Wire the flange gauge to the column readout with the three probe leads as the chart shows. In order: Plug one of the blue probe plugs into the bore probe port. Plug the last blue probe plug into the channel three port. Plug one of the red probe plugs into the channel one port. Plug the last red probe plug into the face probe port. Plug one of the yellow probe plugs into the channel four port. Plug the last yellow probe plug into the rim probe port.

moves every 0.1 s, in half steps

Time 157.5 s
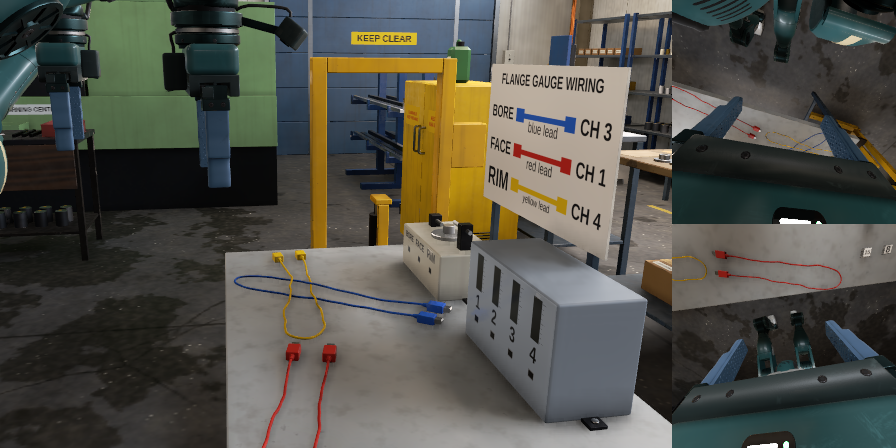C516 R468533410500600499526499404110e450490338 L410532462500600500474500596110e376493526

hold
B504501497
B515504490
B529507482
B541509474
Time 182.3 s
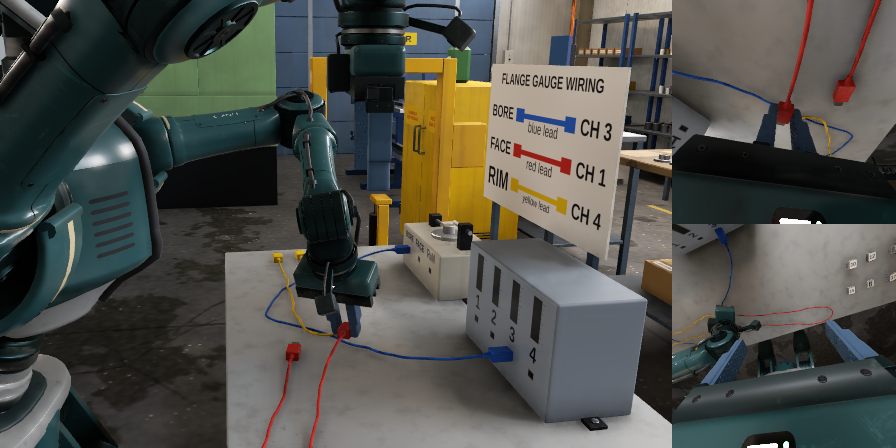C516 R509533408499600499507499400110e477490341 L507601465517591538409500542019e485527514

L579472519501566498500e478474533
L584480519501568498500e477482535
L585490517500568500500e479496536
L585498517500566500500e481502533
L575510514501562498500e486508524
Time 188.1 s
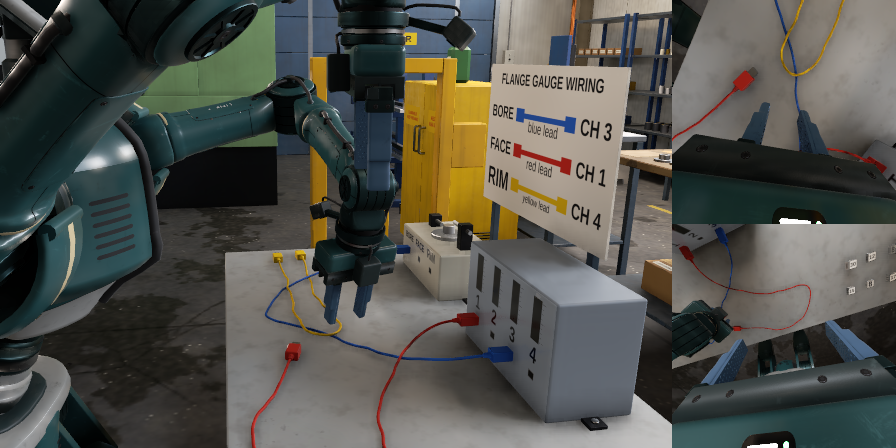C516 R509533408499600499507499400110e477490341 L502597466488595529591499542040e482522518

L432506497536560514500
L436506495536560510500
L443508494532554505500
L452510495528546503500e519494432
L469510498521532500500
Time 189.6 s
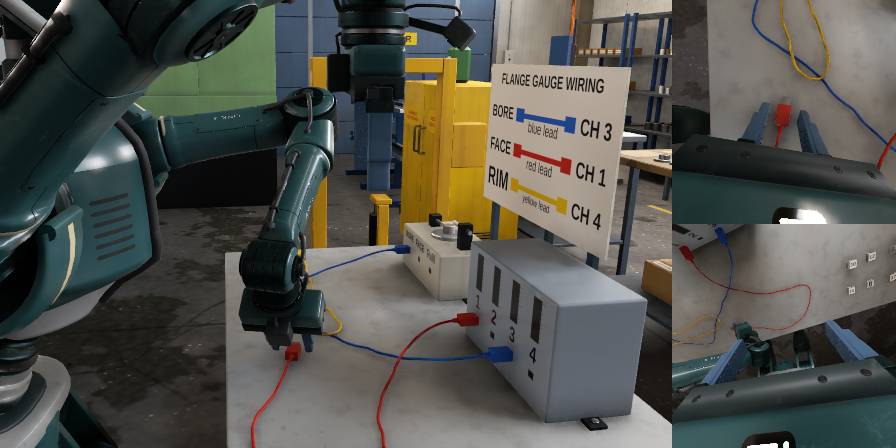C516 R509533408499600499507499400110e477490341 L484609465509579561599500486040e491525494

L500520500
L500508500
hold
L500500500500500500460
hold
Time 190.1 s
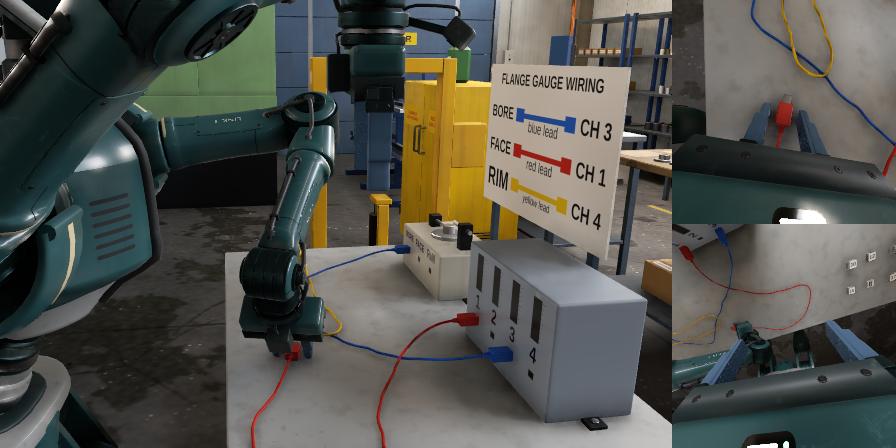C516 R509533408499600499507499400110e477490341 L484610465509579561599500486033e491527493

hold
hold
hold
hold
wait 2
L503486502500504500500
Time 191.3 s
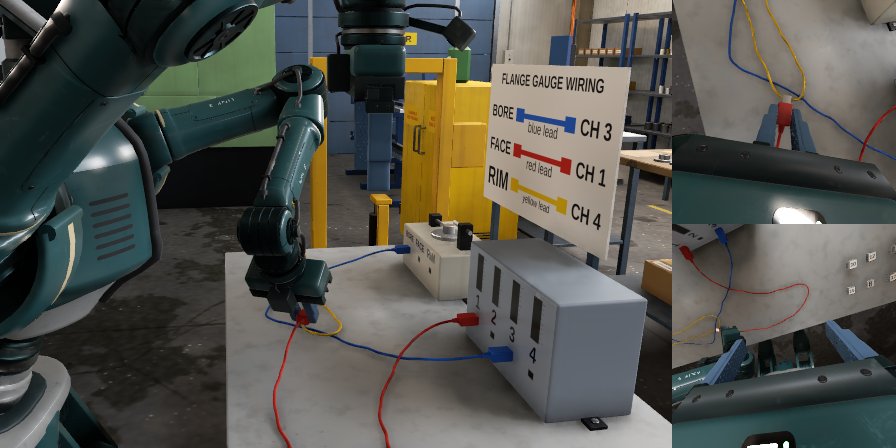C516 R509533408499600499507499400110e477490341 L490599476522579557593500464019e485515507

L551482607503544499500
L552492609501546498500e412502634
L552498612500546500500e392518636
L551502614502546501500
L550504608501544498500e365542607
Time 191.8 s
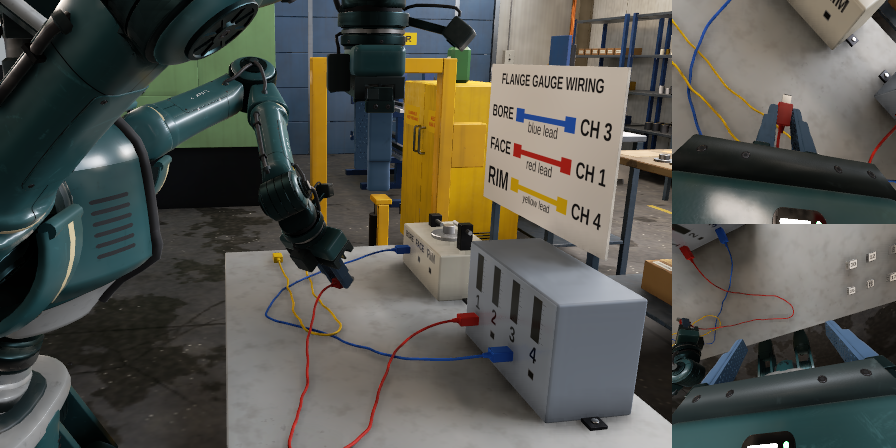C516 R509533408499600499507499400110e477490341 L505597505544579542569500428019e459515542

L549506606500544500500e355578596
L550508608500546500500e357592574
L550510608501546498500e379582545
L551512602501544498500e414560524
L553512596500540500500e453534509
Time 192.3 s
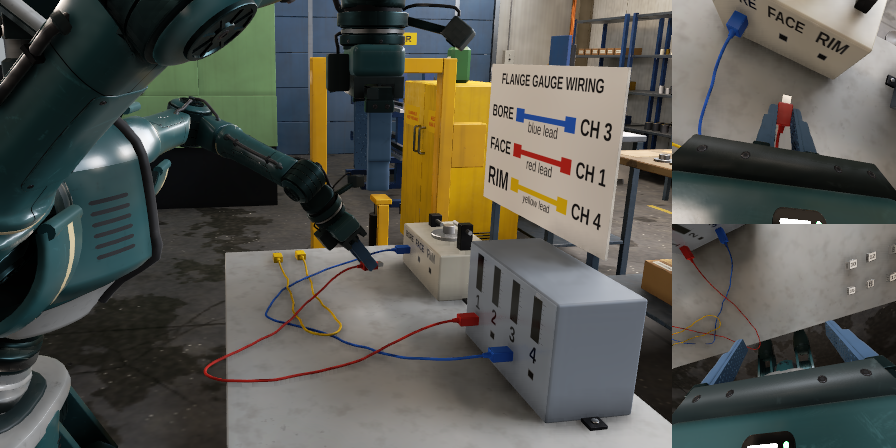C516 R509533408500600499507499400110e477490341 L519599533558579520533500406019e426535559

L550510573501530498500e489514503
L543508549499520497500e509504501
L536506526498512499500
L524504510
L517500503
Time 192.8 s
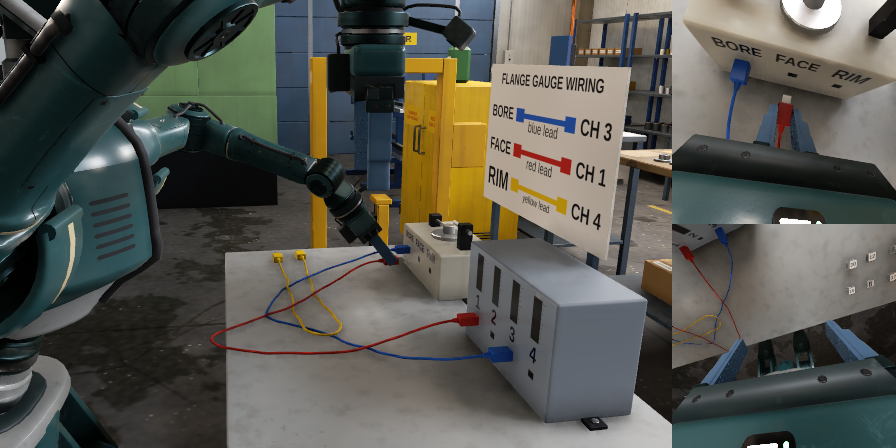C516 R509533408500600499507499400110e477490341 L529602545561579510516500401019e427536559

L511500502
L504500500
hold
hold
L512500500
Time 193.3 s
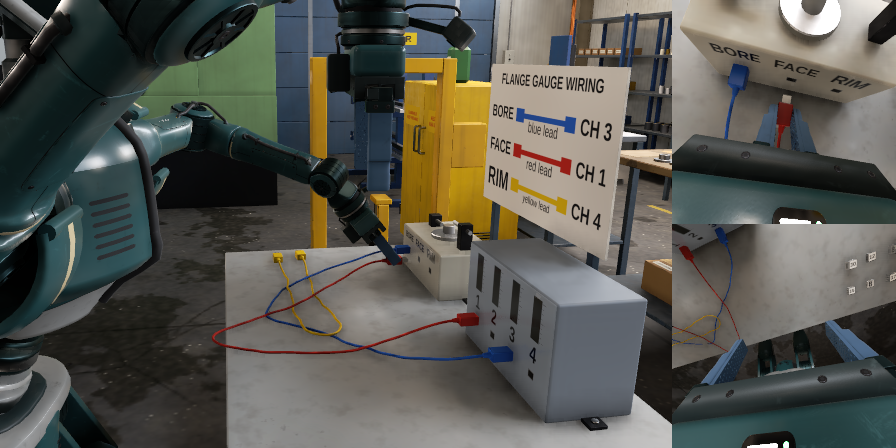C516 R509533408499600499507499400110e477490341 L531601545561579510516500401019e429536559

L523500500
L525500501
L520500502
L517498503
L517498503
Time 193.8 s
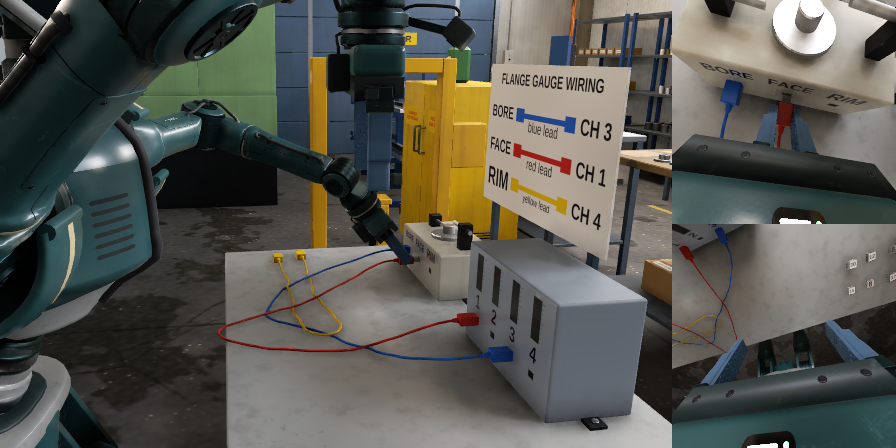C516 R509533408499600499507499400110e477490341 L537601546561579510516500401019e434535558

L517500503
L520498502
L521498503
L524498503
hold
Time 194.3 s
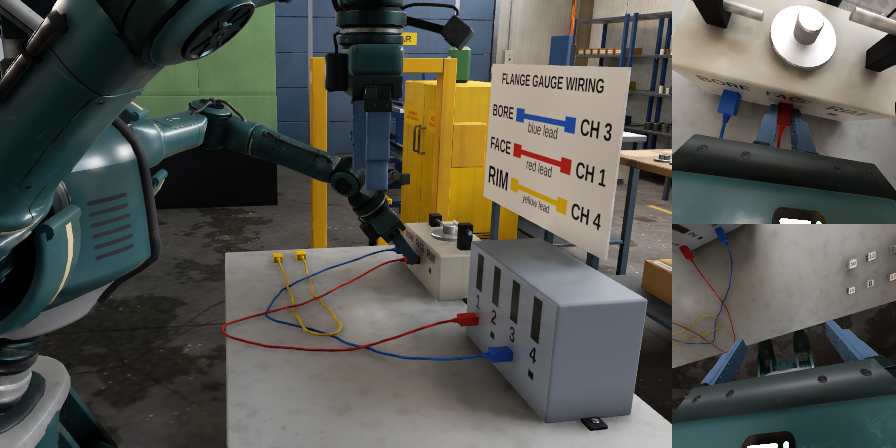C516 R509533408500600499507499400110e477490341 L540602547559580510516500401019e438534557

hold
L504498500
L498498499
L497498498
hold
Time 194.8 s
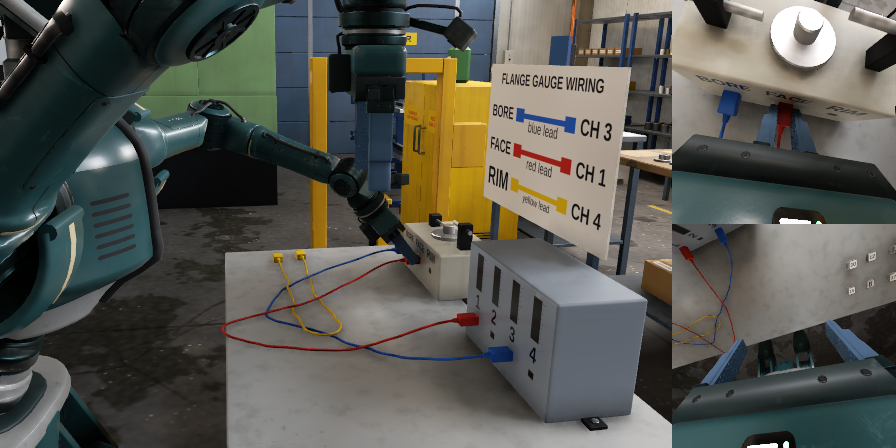C516 R509533408499600499506499400110e477490341 L540602546561579510516500401019e438534557

hold
L500498500
hold
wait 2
L498498499500500500517
hold
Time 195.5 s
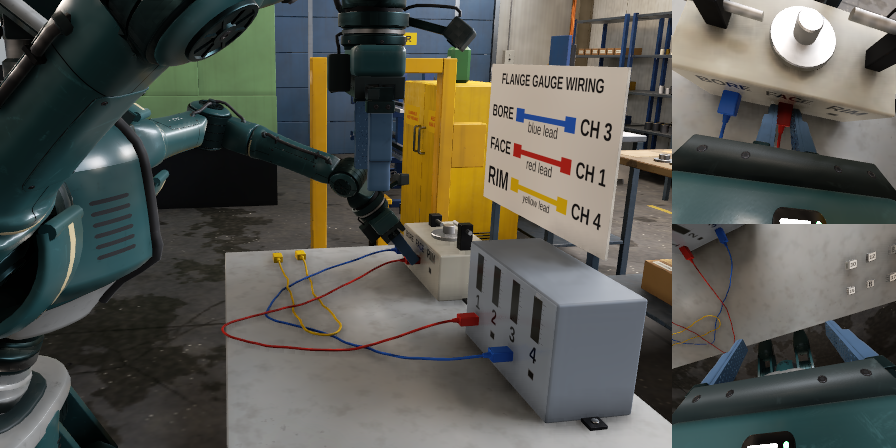C516 R509533408499600499507499400110e477490341 L540602546560579510516500401021e438534557

hold
hold
hold
hold
L496494500
L492486498
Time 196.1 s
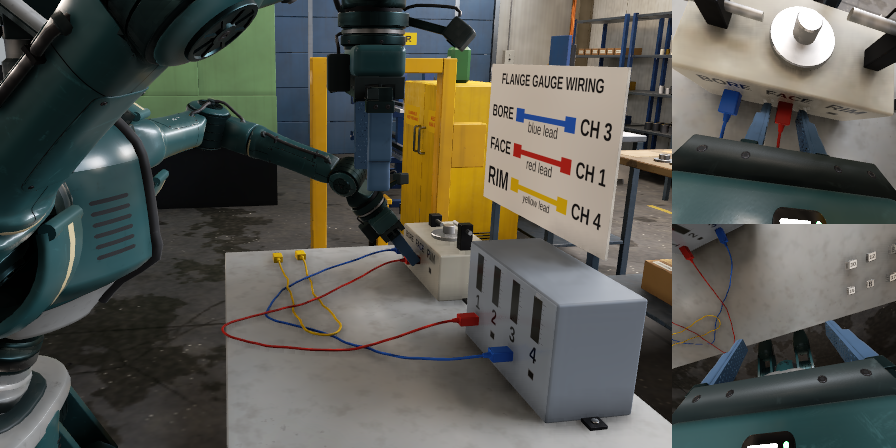C516 R509533408499600499507499400110e477490341 L539601546560579510516500401036e437534557

L489478498
L487476499
L484480504500494500500
L476488514500484500504
L461492526500468500500
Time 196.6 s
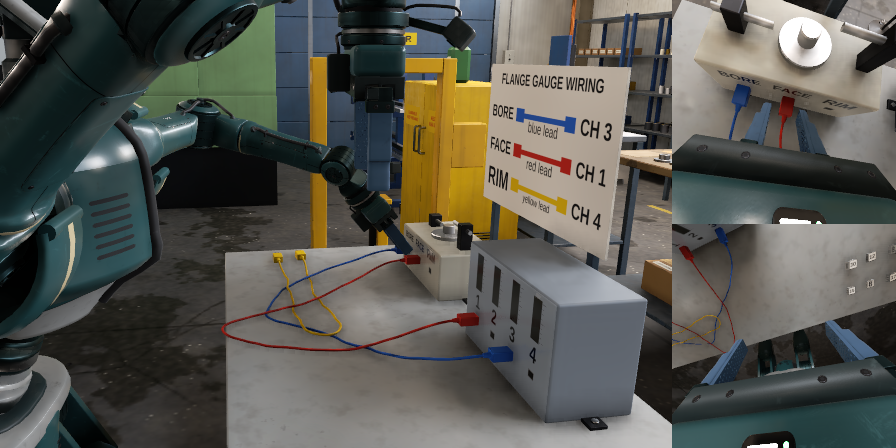C516 R509533408499600499507499400110e477490341 L535596547560579513522500402040e432534558

L444492539500454500500
L431498550500442500500
L423504557500432500500
L420508557500430500500
L420508557499430502500
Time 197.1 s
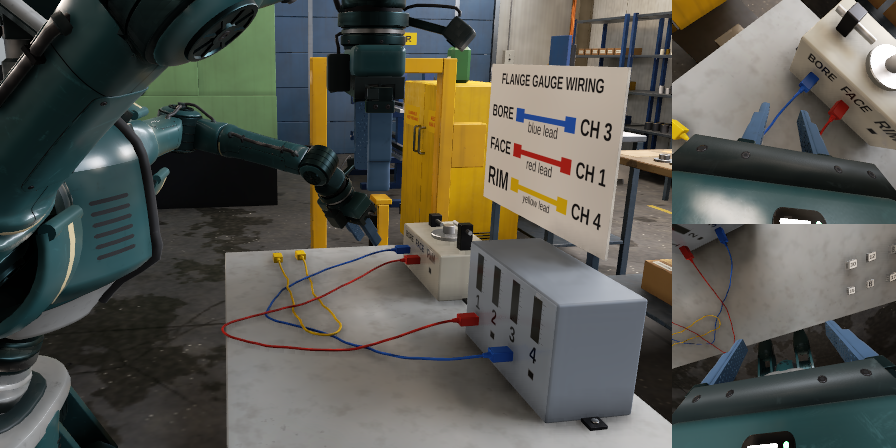C516 R509533408499600499507499400110e477490341 L516595561544578543570499429040e422537560

L418510556499428502500
L417512554499428502500
L417512554501428503500
L418512552501430503500
L425514544500436500500
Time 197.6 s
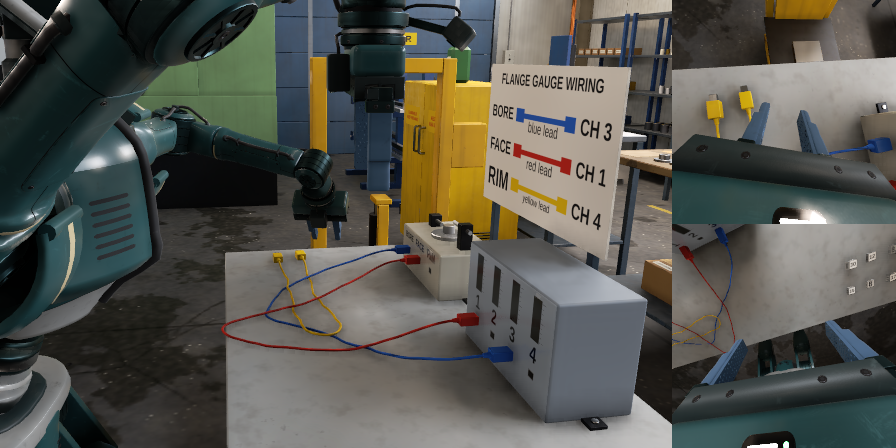C516 R509533408499600499507499400110e477490341 L494598577507579561599500489040e419538560

L434516538500444500500
L454516526499460502500
L472512516499476502500
L487506506500488500500
hold
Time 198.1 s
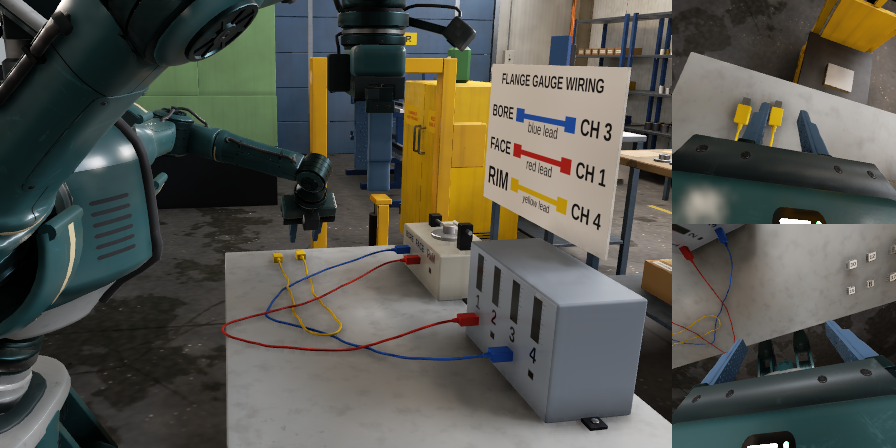C516 R509533408499600499507499400110e477490341 L483601583487579560597499522040e419539560

hold
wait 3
L502500501
hold
hold
L501500498
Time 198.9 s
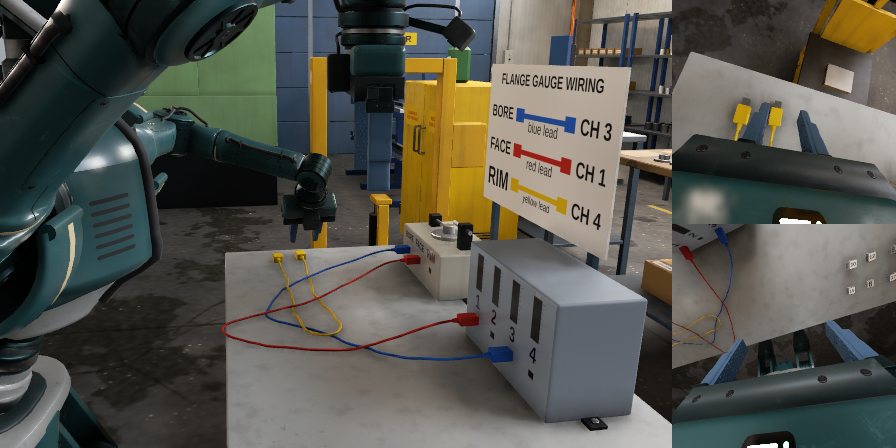C516 R509533408499600499507499400110e477490341 L483601583487579560597499523040e419538560

hold
L500502500
L496512500
L490522497499500502500
L490534497
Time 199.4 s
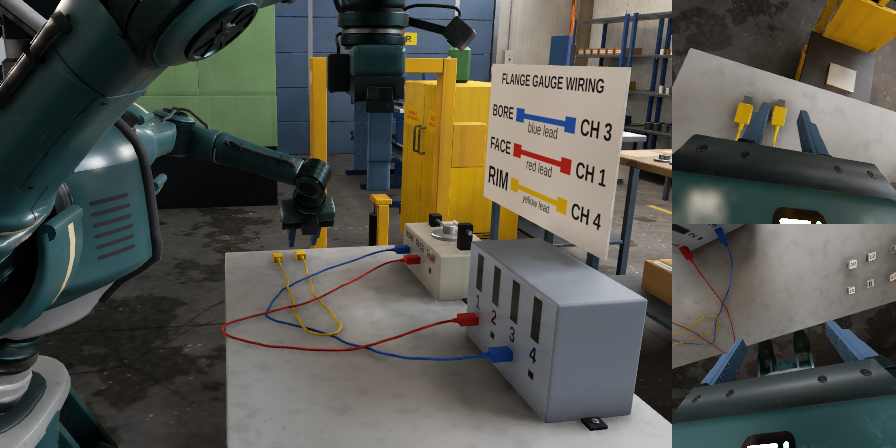C516 R509533408499600499507499400110e477490341 L482604583486579560597500522040e419539560

L493542496
L495534497500498500500
L498520499
L500508500500500500500
hold
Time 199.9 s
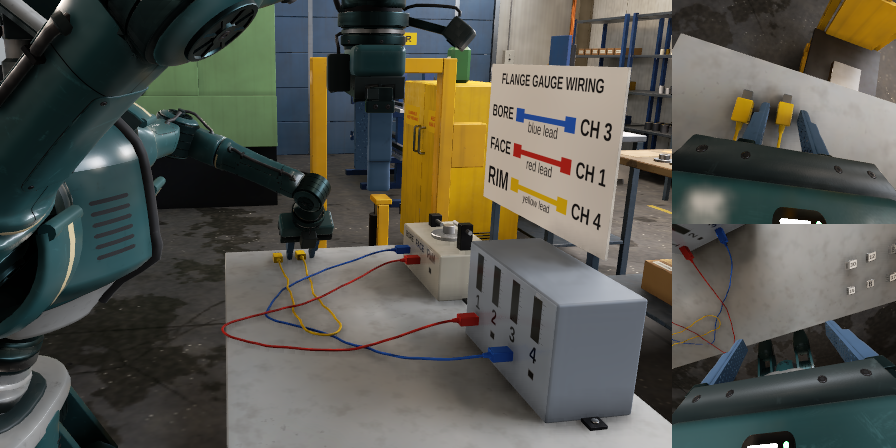C516 R509533408499600499507499400110e477490341 L481611582486579560597500523040e420539560

L500500500500500500460
hold
hold
hold
hold
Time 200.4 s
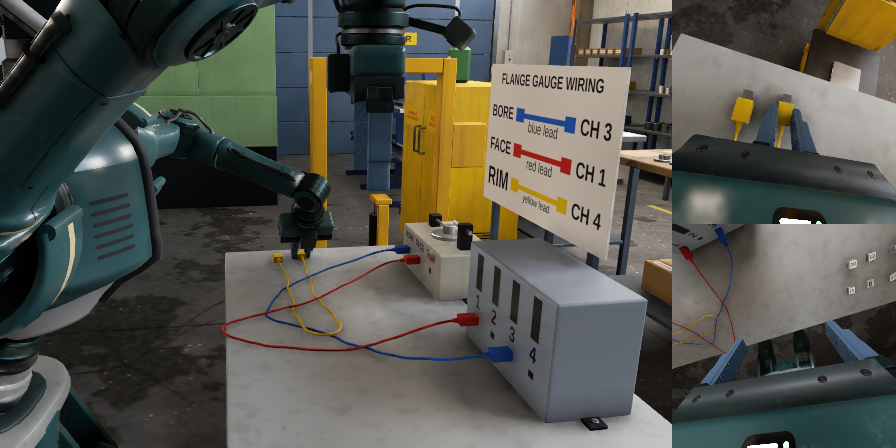C516 R509533408499600499507499400110e477490341 L481610582485579560597500523019e420539560

hold
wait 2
L503486495500504500500
L505470487500508500500
L513454466500516500500
L523446441500524500500
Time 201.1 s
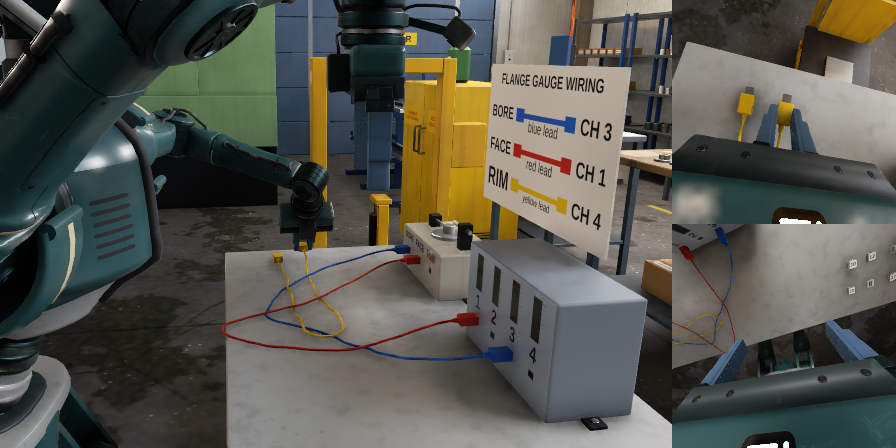C516 R509533408499600499507499400110e477490341 L483603577492579561599500514019e418539560

L531454416500528500500
L540466396500532500500
L545476385502536501500
L544486382501534503500
L546490378499534502500e578486486
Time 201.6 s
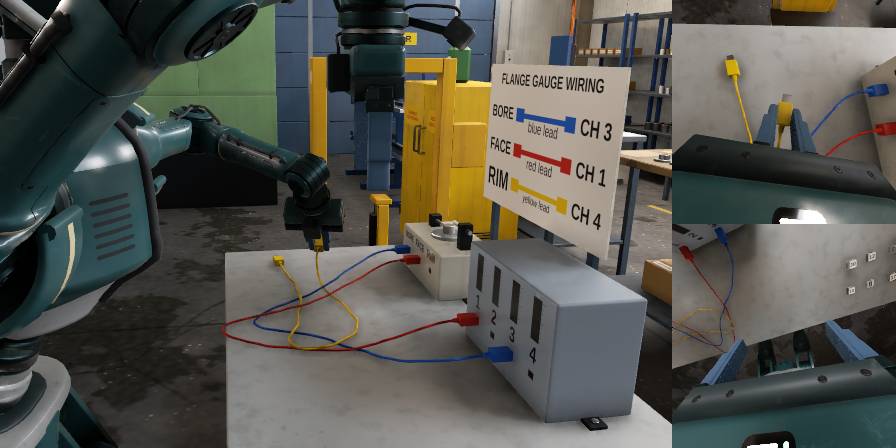C516 R509533408499600499507499400110e477490341 L494595547511578561598501482019e429537559

L547494377497536501500e584482480
L546496378498536499500e589486471
L546496378500534500500e593492464
L547496377500534500500e596492455
L550498376500536500500e596490443
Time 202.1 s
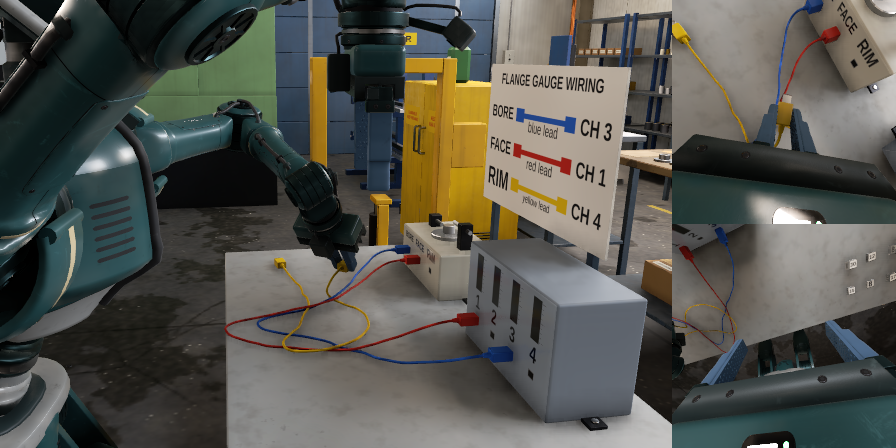C516 R509533408499600499507499400110e477491341 L507594512531578554587501450019e454534549

L548500375498536499500e591494435
L548500380498534499500e582496432
L548500380497534501500
L548500380499536502500
L550500376500536500500
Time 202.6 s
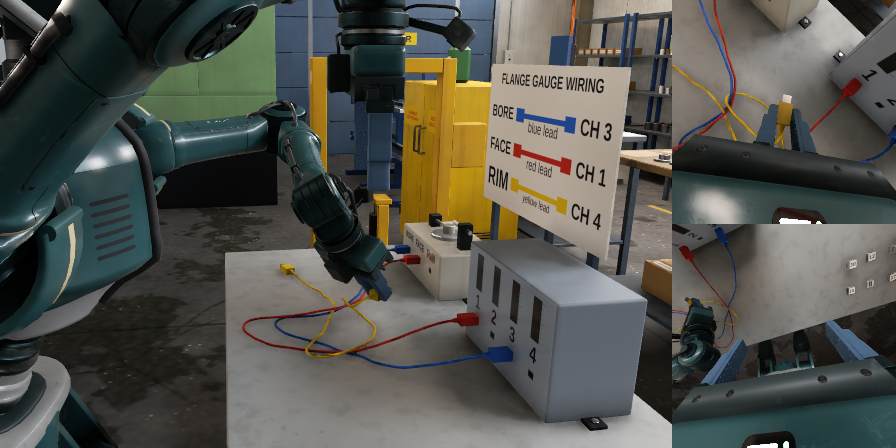C516 R509533408499600499507499400110e477490341 L520594478546579541565501424019e477533529

L550502376498536499500
L550502376498536499500
L550502379498536499500e538496420
L554506381498536499500
L556508385498534499500
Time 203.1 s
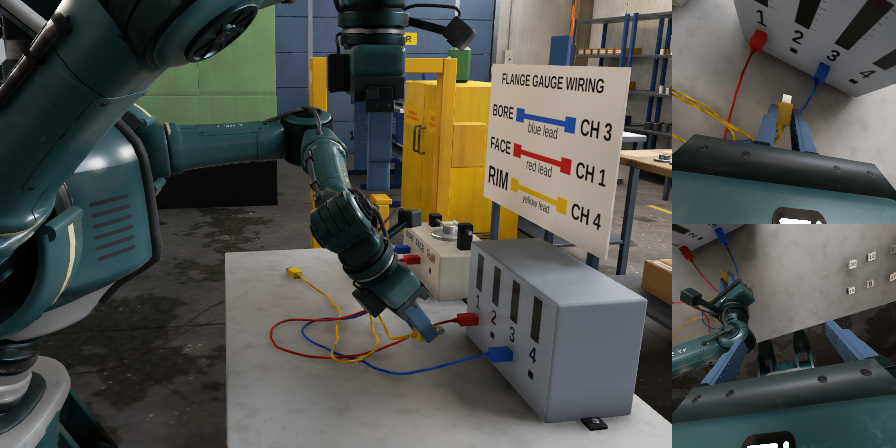C516 R509533408499600499507499400110e477490341 L534595444557579523536501407019e489534505

L559516396498532499500
L560524414498530499500
L554526444498524499500
L543522470498516499500
L533512491
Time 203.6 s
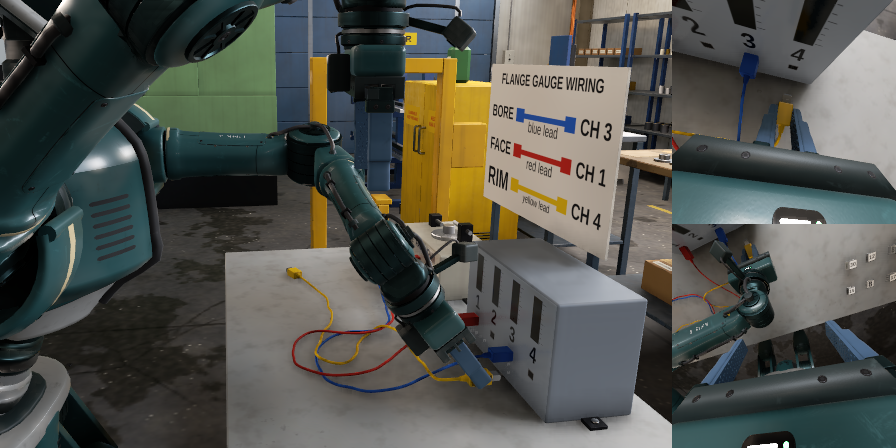C516 R509533408499600499507499400110e477490341 L547601427560579510516500401019e492539491

L524506503499502497500
L514502504
L509500505500500500500
L505500503
hold
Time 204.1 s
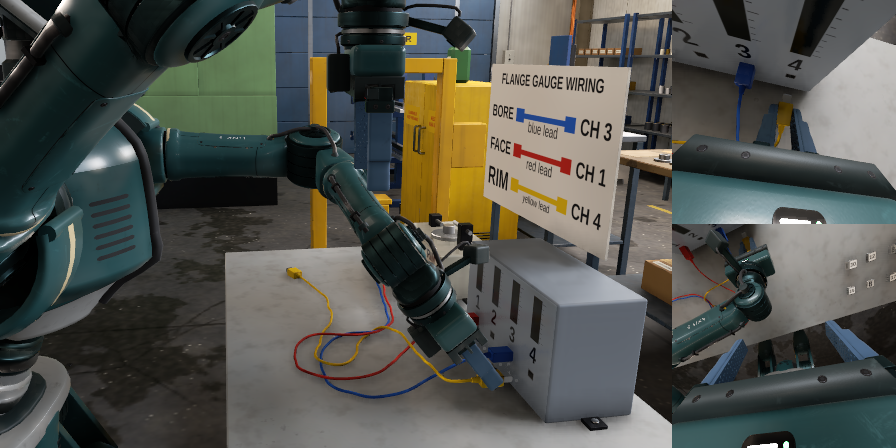C516 R509533408499600499507499400110e477490341 L550602427561579509515500401019e492539490

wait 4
L498498499
hold
hold
hold
L516500505
L530498508
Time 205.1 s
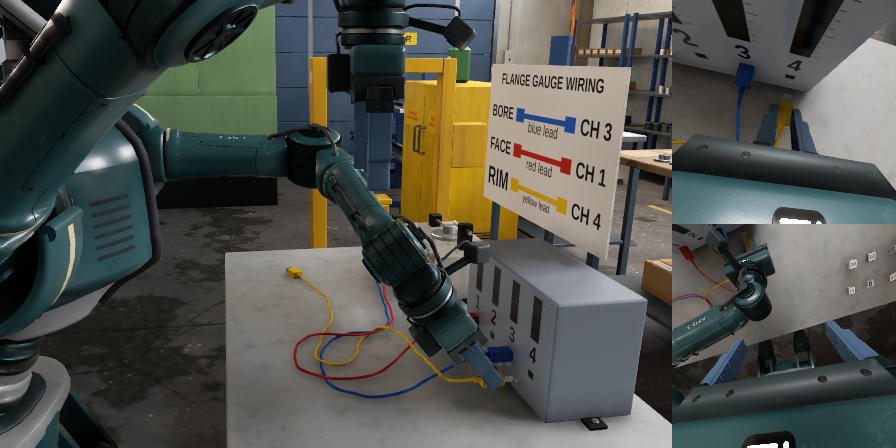C516 R509533408499600499507499400110e477490341 L551601428561579509515500401019e492539490

L529498506
L523500504
L517500503
L515500502
L517498503
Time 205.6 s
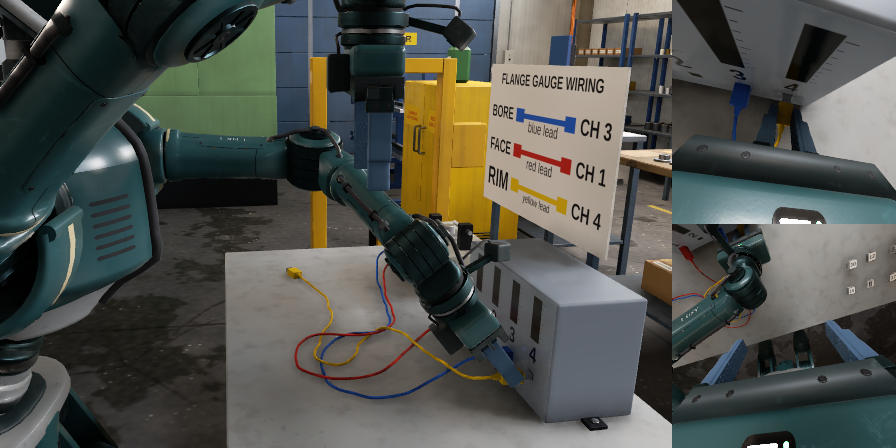C516 R509533408499600499507499400110e477490341 L558601429561579509515500401019e492540489

L519498504
L522498506
L523498504e501494491
L522498506
hold
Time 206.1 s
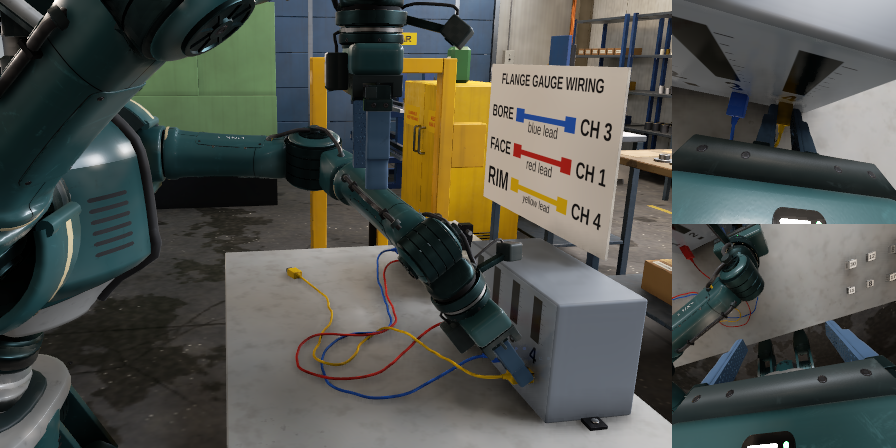C516 R509533408500600499507499400110e477489341 L560601429559580509515500401019e492540487

L505498503
L497498501
hold
L497498501
hold
hold
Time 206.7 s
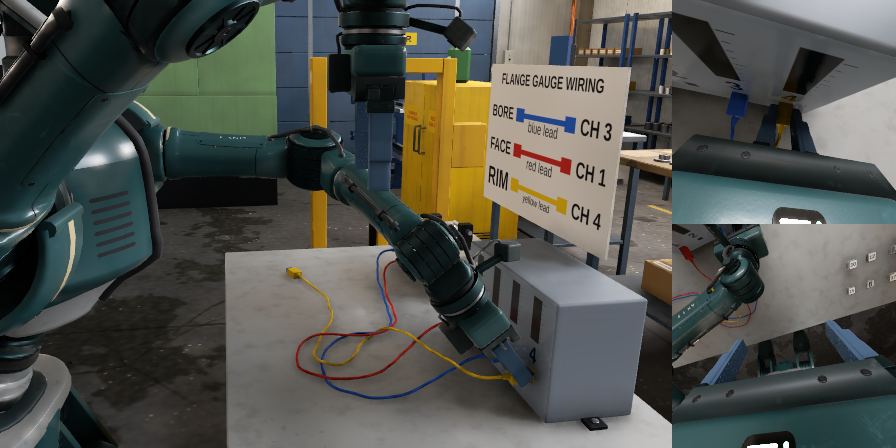C516 R509533408499600499507499400110e477489341 L560601429561579509515500401019e493540488

L497498501500500500517
hold
hold
hold
hold
hold
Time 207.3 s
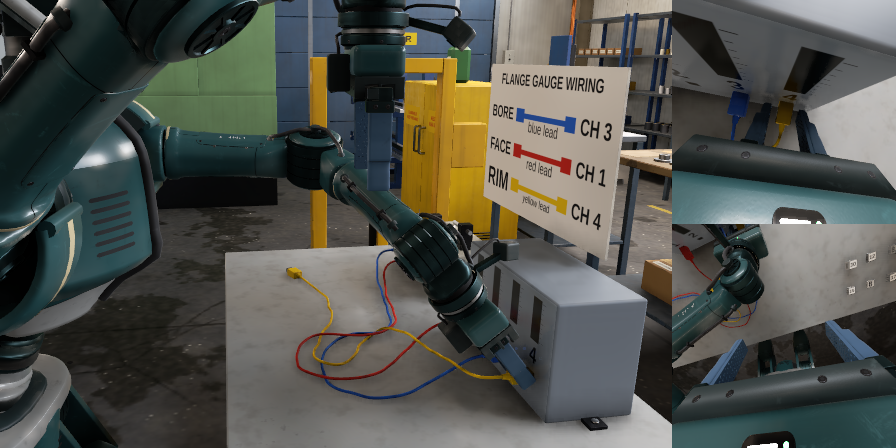C516 R509533408499600499507499400110e477489341 L560601429561579509515500401036e492540488

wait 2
L498494499
L494486499
L489478498
L487474499500498500500
L484480511500494500500
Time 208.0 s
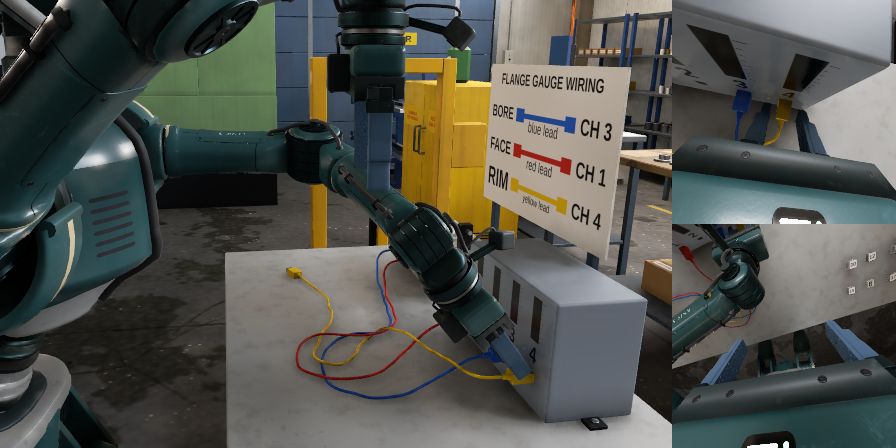C516 R509533408499600499507499400110e477489341 L558597429561579510516500401036e492537489

L478488526500488500504
L462490552500478500500
L446492575500466500500
L434496596500456500500
L428500606502450501500e484492558
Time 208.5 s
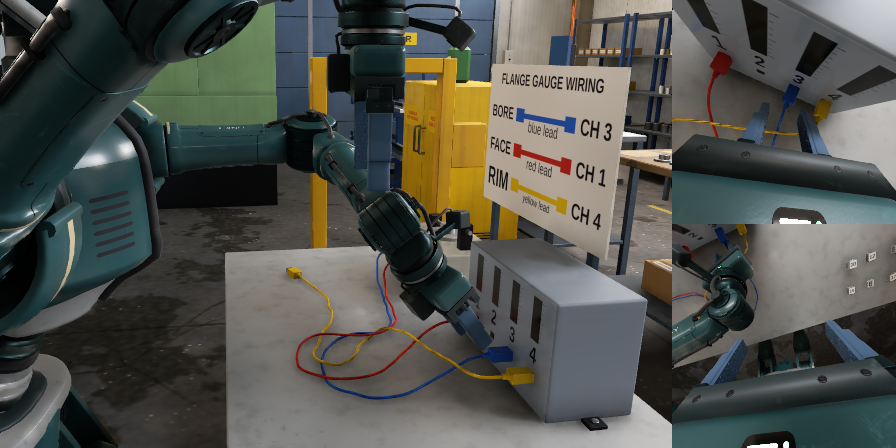C516 R509533408499600499507499400110e477490341 L546594445557579524540499408040e490535501

L428504611501448503500e481494561
L428504611501448503500e477500563
L426506610502446501500e474500559
L426506610502446501500
L426504610501448503500e465488560
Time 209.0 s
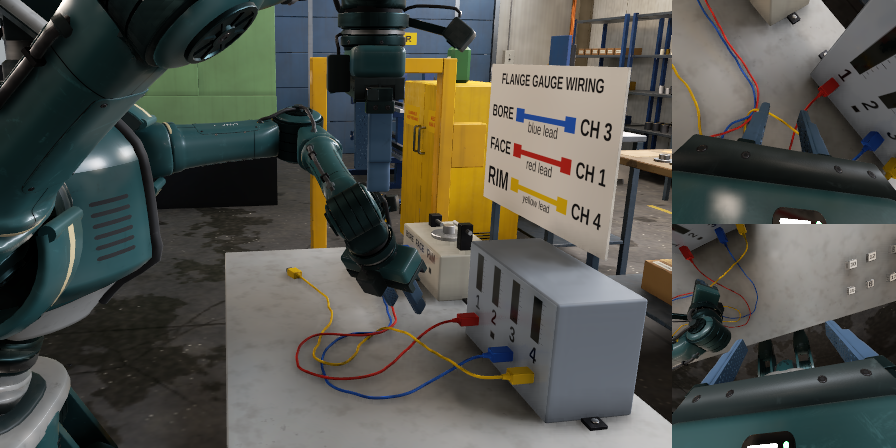C516 R509533408499600499506499400110e477490341 L526595476539579548579499438040e484534519

L426506610501448503500e460464560
L427506608502448501500e456472560
L426506610500446500500e448478560
L427508608499446502500e440484562
L428506606501448503500e435496564
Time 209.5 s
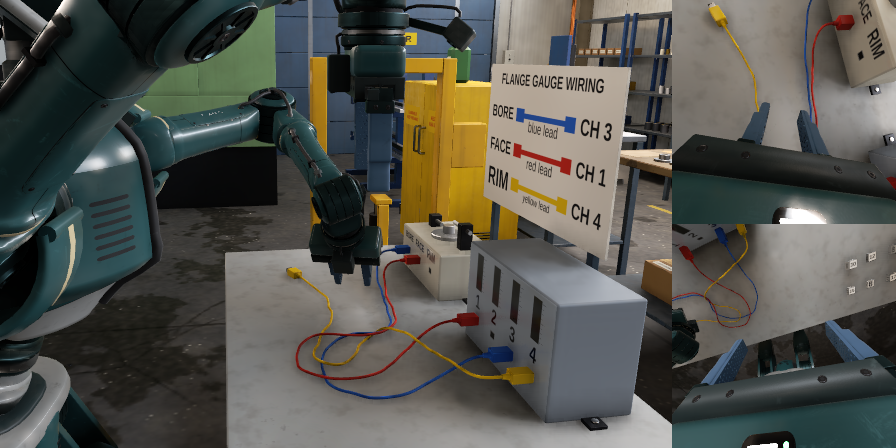C516 R509533408499600499506499400110e477490341 L506596506511579560599499483040e470527536

L427506608502448501500e424506567
L430506607500448500500
L433508607499448502500
L435508606501452503500
L445510602502462501500
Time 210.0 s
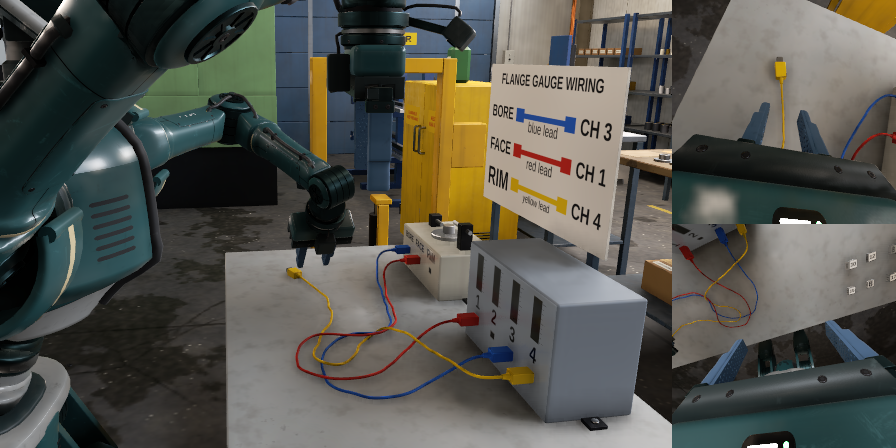C516 R509533408499600499507499400110e477490341 L488598536481579558595500531040e447531553

L455512592500474500500
L470512566500486500500
L486510540502494501500
L496506519
L499502506
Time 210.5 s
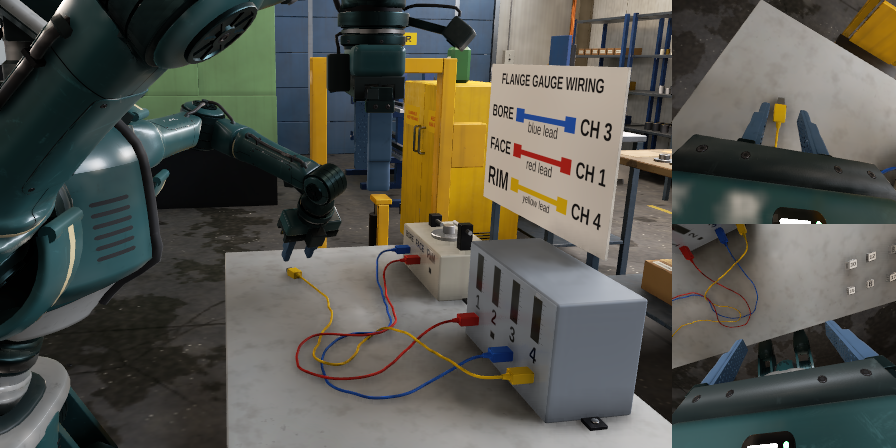C516 R509533408499600499507499400110e477490341 L481601552473579555590500544040e434535558

hold
hold
L498510499501496498500
L496522500501492498500
L495534501500490500500
